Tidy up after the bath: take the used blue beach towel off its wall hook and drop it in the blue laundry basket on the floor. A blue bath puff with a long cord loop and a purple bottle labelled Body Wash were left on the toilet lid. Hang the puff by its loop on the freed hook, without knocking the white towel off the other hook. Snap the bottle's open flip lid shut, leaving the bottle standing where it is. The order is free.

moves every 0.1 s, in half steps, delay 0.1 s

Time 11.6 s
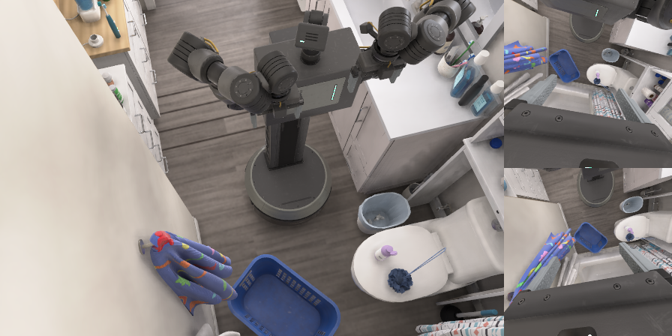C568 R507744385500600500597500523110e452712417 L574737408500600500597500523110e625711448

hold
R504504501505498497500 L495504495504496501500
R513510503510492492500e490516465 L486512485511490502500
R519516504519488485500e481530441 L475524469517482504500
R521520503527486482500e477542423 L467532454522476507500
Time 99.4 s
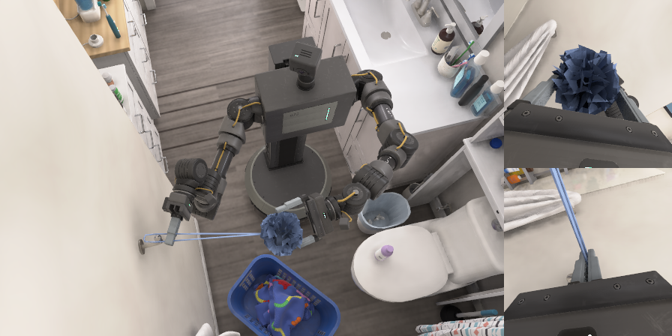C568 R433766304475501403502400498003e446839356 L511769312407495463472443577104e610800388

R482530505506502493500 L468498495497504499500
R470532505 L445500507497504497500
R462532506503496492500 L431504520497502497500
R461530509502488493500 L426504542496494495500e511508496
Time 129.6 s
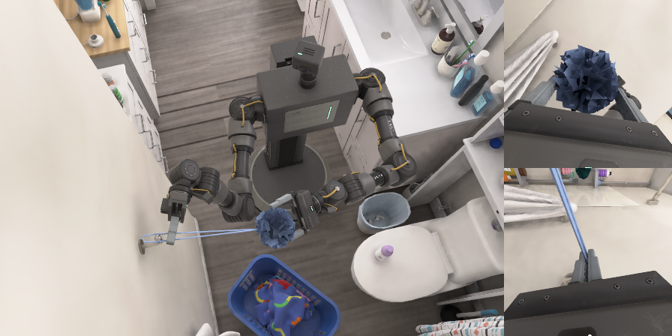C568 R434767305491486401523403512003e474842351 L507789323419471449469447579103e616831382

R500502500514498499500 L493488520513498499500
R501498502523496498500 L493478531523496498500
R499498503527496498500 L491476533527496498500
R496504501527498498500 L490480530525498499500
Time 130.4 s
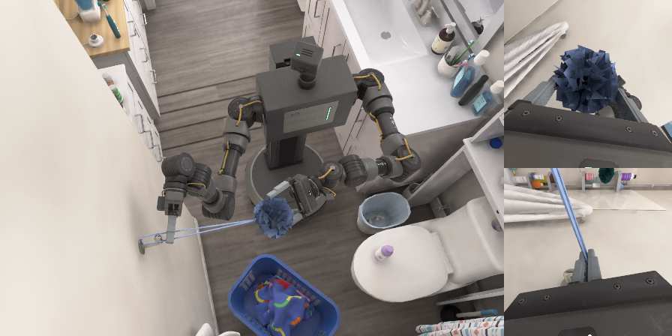C568 R434768305494509401523403490003e458836353 L506784330421484441466431564103e617822383

R480536497509496495500 L471502498
R473538498508492493500 L461500509500498500500
R472538500505484492500 L447500529497490499500
R472536500501474491500 L435500549492482497500
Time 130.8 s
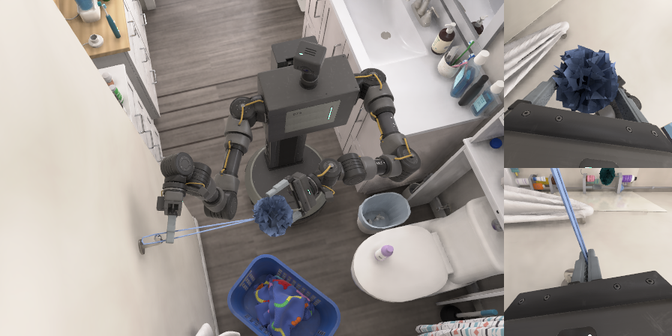C568 R434768306499509400524403491003e459834352 L505784334424484437463430562103e614820383

R470534499498472490500 L427502556492480495500e452466504
R471532496498476490500 L433500548491482493500e450464504
R480532497499486492500 L459500522493490494500
R488530496502498493500 L489502489494502496500
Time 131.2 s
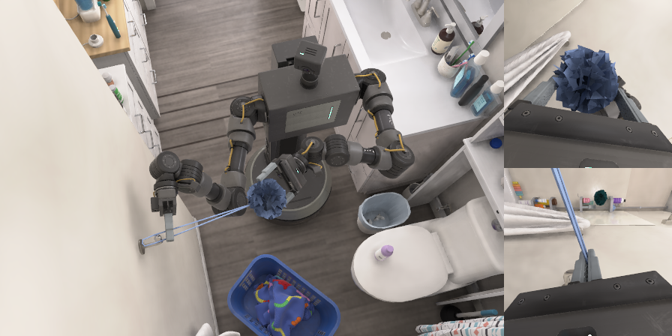C568 R434768307516504401522403499003e465829352 L500784345434483427452434558103e608815383

R492530490496510491500 L510504453490512495500
R493530488491518488500 L520504430483518494500
R493530483486518486500 L525502422480520493500
R489532483486516486500 L516502430481516495500
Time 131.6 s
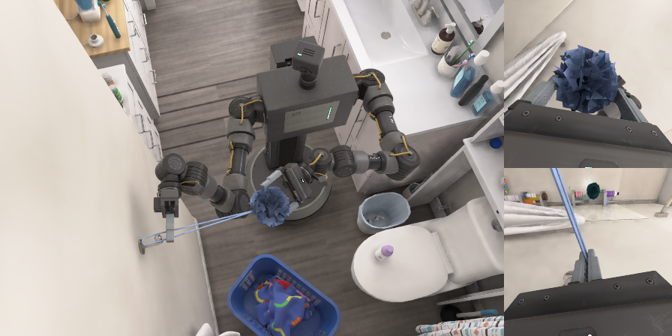C568 R434767306506496400519402505003e469832351 L504784337427479435457441568103e615818383

R477536485 L484502459488510496500
R466540485501498491500 L452504493495504498500
R463540487500488489500 L436504523496494495500
R461538487498480488500 L428504541493486492500
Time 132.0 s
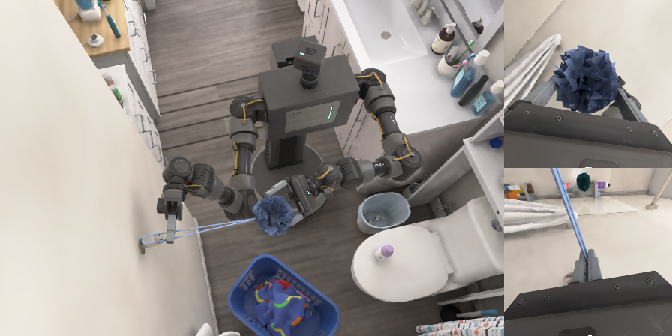C568 R434767306502488401517402513003e475835351 L506784332424476440458447574103e616821383

R460538485495478487500 L423506545490482491500
R462538480495482487500 L427506533490484491500
R469540471498490490500 L444508505
R477542462505500492500 L462510474500506496500
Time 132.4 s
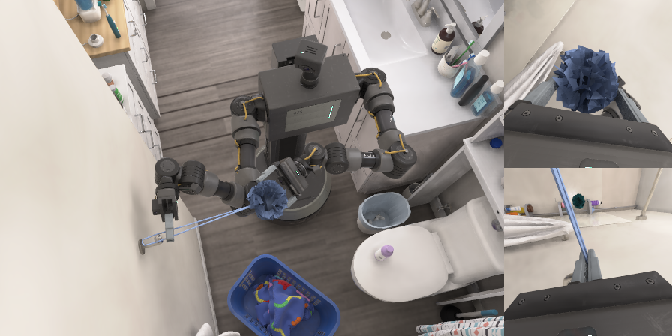C568 R434766307518481403511403521003e481824352 L501784344434474430445453569103e610818383

R475546458513512495500 L474512444506520500500e517510500
R473548457519520499500 L479510424512528504500e519514499
R469548458523524499500 L481508417517530504500
R468548461523522498500 L482508426517526504500
